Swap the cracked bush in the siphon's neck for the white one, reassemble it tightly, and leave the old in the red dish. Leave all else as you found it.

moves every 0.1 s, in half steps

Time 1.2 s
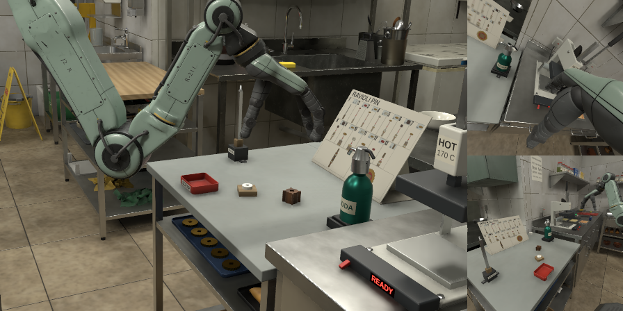C518 R525578526500600500599500511115t519487648i527625649m505626650r484626645e446591524

hold
B505500500
B516500500
B530500500
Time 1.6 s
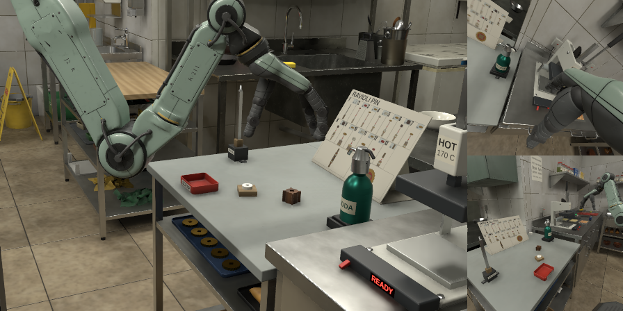C518 R528577527501600500599499511115t519487648i527625649m505626650r484626645e449591525

B541500500
B544500500
B540500500
B530500500
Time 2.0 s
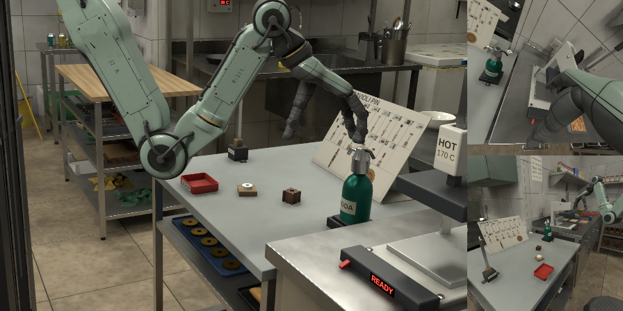C518 R549579529499600500599501511115t519487648i527625649m505626650r484626645e467591527

B516500500
hold
hold
hold
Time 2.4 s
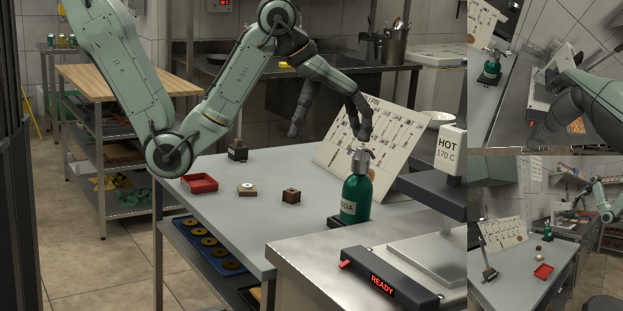C518 R549578529500600500599500511115t519487648i527625649m505626650r484626645e471591527

hold
hold
hold
hold
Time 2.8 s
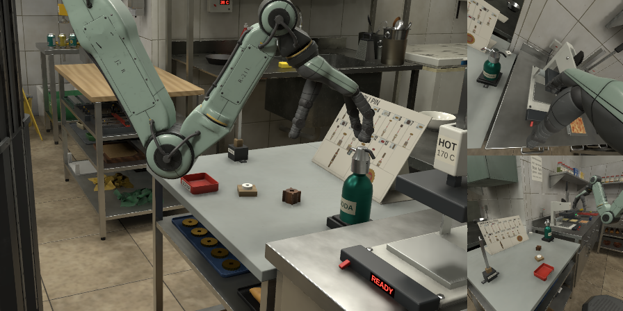C518 R550578529500600500599500511115t519487648i527625649m505626650r484626645e471591527

hold
hold
Ri501500500m501500500r500485501
Ri502500500m502500500r500454492
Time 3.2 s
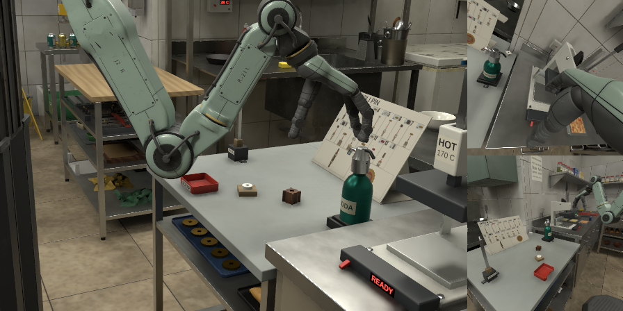C518 R550578529500600500599500511115t519487648i528625649m506626650r484617646e471591527

Ri503500500m502500500r502428461
Rm502500500r503440441
Rr503470448
hold
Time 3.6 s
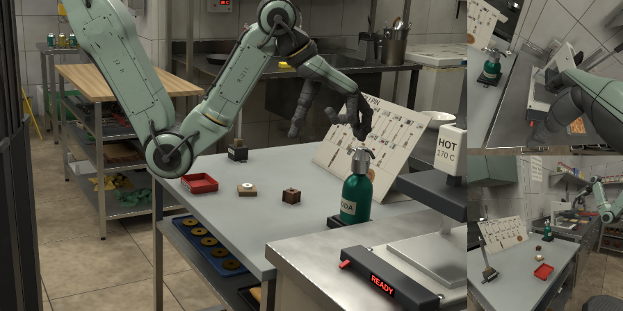C518 R550578529500600500599500511115t519487647i530625649m508626650r487547587e471591527

Rr500499491
Rt500501500i500497501m500499500r500501495
R503500508t500504501i500493501m500496500
R508502516500498500500t500507501i500490501m500492500
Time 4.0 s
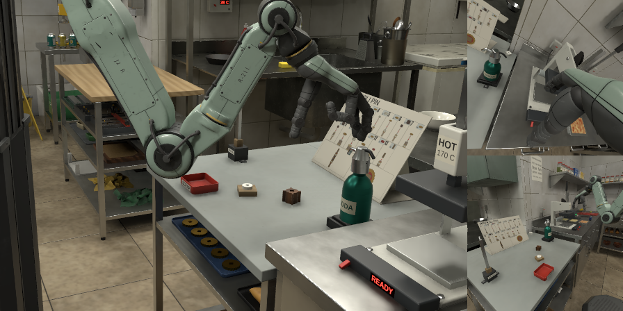C518 R550578530500600500599500511113t520489648i530619650m508623650r487548580e471591527

R516506533500494500500t500509501i500490500m500490500
R526508552500492500500t500510500i500490499m500489500
R536510569500490500500t500511500i500490500m500489500
R541512582500488500500t500511500i501490500m500489500
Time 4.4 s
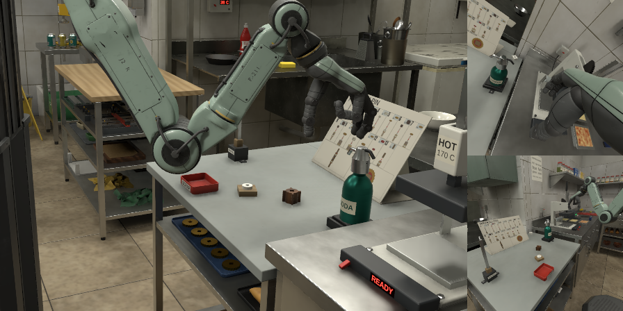C518 R557580542499600500598501518086t520502649i530606650m508609650r487548580e473590532

R543512588501486498500t500511500i501495500m500489500
R545512588501486498500t500505500i500496500m500495500
R545512588501488498500t500504500m500496500
R545512588501488498500t500505500i500496500m500497500r500500499
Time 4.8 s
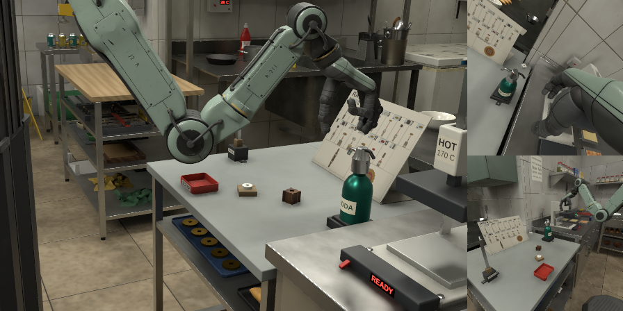C518 R566583562499600499596501527072t520510649i531601650m508601650r487548580e478587540

R545512588501488498500t500499500i500500499m501500500
R545512588501488498500t499500500i500501500m501500500
R545512588501488498500t500499500i500501500
R543514588503488499500
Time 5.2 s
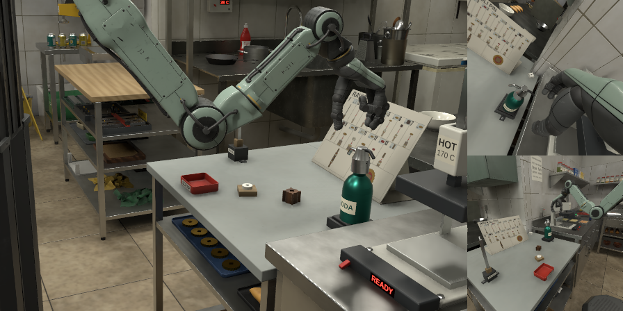C518 R576586582499600499593501536071t519511649i531601650m509601650r487548579e484582548

R541518582503488497500m499500500
R539524577502488496500r500500501
R530530563501488498500
R523532544501490498500
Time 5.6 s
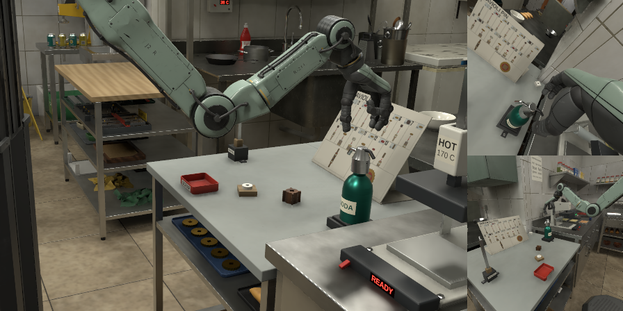C518 R584592597499600499589501545070t520511649i531601650m508601650r487548580e488577555

R513526525503494497500
R507520509503496499500
R502512501
R501506498
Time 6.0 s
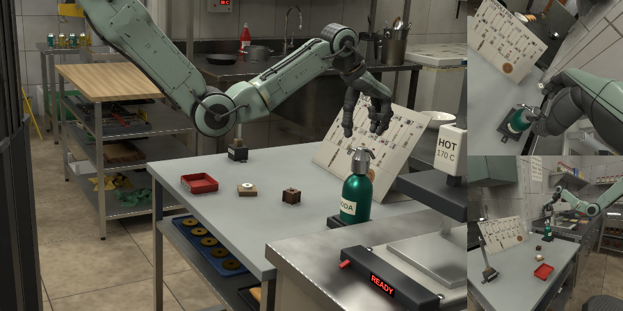C518 R585596600500600500588500547070t520511649i531601650m508601650r487548580e489576556

R500502500501500498500
hold
R500500500
hold
hold
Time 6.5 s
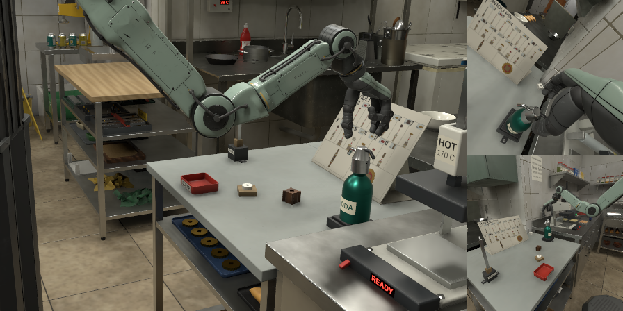C518 R585596600500600500588500547070t520511649i531601650m508601650r487548580e488577555

R500512500
R500526500
R500546500
R502560501
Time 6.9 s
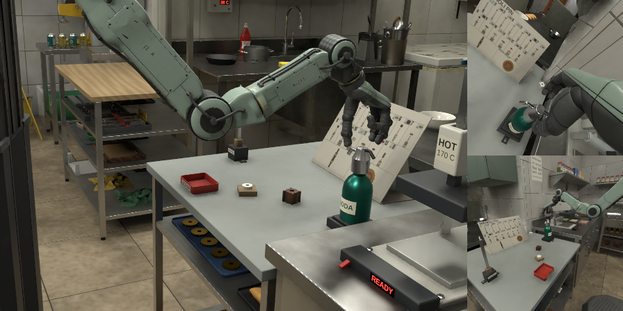C518 R585603600500600500588500547070t520511649i531601650m508601650r487548580e486578555

R500564500
R500556500
R500540500
R498524499
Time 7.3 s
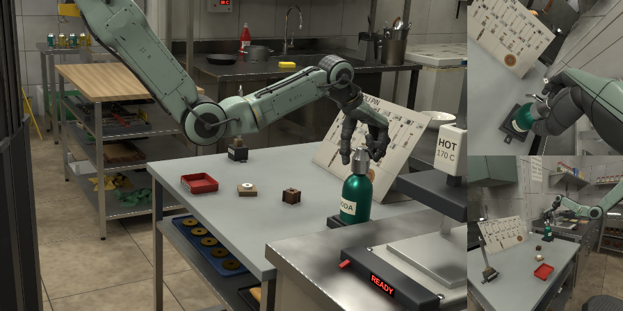C518 R585614600500600500588500547070t520511649i531601650m508601650r487548580e483581554

R498510499
hold
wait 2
Rt500502500i500498500m500498500
Rt500505500i500495500m500495500
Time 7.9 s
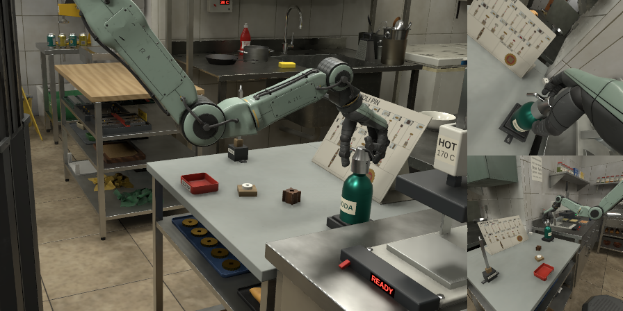C518 R585615600500600500588500547069t520512649i531600650m508600650r487548580e483581553

Rt500508500i500491500m500492500
Rt500511500i500490500m500490500
Rt500511500i500489500m500489500
Rt500510500i500489500m500489500
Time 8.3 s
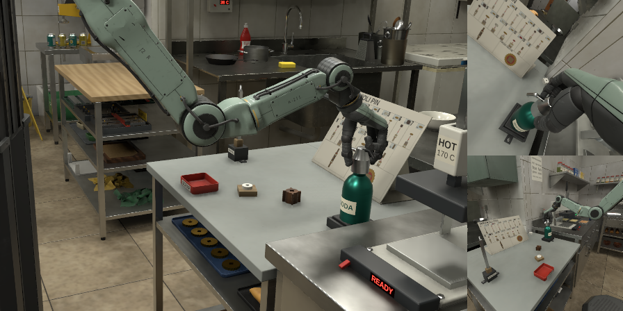C518 R585615600500600500588500547045t520524649i531587650m508589650r487548580e483581553

Rt500509500i500495500m500494500
Rt500502499i500499499m500498499r500500499
Rt501520495i499491498m500491496r500500497
Rt503537487i498481495m500481492r500500496
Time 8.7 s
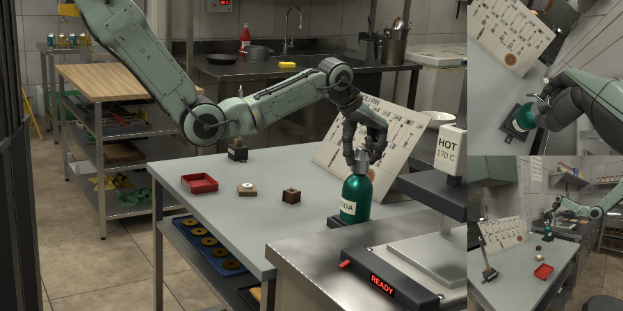C518 R585615600500600500588500547040t520527648i531585650m508587650r487548579e483581553

R501500498500498500500t505544482i497477493m499477490
R501498498500486500500m499477491r500500496
R501498498500474500500t504545481i497475492m499474490
R500498500500460500500t503544482i497474492r500500497
